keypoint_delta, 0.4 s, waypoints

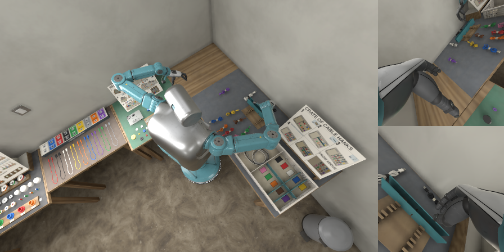R 386 1312 641, -7 100 -1, 78 7 63, 12, tips 15 33 124, 21 60 125, 4 61 125. L -281 1142 867, 0 100 0, -95 0 -30, 96, tips 15 12 123, 21 -106 124, 4 -106 125. Base. Camera 1450, -16 91 38, 98 17 0

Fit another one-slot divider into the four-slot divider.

R489537527516504506521499499t500501500m500500500 L500500500500500500500500500 B500499500
